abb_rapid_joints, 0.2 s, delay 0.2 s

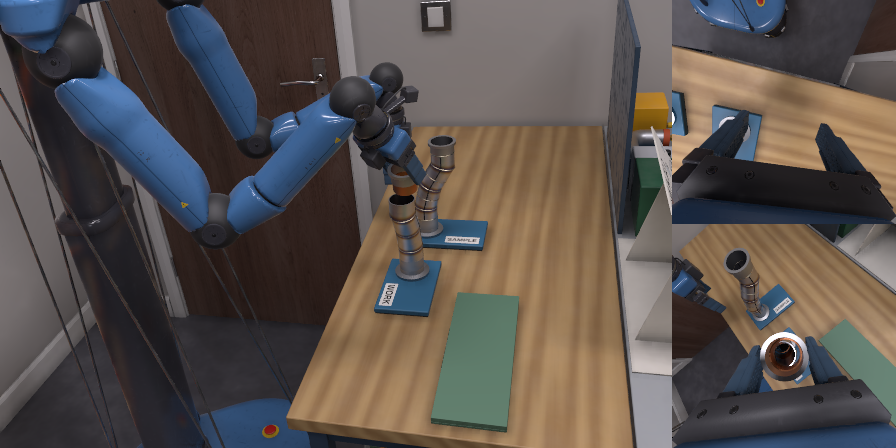R joints -18 21 111 25 -105 154, 539 29 283, 24 51 -83, 84 -53 -8, 59. L joints 20 9 104 0 -113 -20, 457 350 122, 0 0 -100, 0 100 0, 94. Torso joints 806. Base. Camera 747 -1130 873, -25 83 -51, 97 22 -12
T_ROB_R: MoveAbsJ [-18.0,20.8,110.9,24.9,-105.1,154.0], vmax, fine, tool0;
T_ROB_R: g_MoveTo 58.9;
T_ROB_L: MoveAbsJ [19.5,8.9,103.6,0.0,-112.6,-19.6], vmax, fine, tool0;
T_ROB_L: g_MoveTo 94.0;
Set_torso [806.0];
Set_base [0.0,0.0,0.0];

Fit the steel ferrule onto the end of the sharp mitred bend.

T_ROB_R: MoveAbsJ [-19.3,19.5,111.6,25.1,-104.0,154.4], vmax, fine, tool0;
T_ROB_R: g_MoveTo 46.6;
T_ROB_L: MoveAbsJ [19.6,8.9,103.7,0.0,-112.6,-19.6], vmax, fine, tool0;
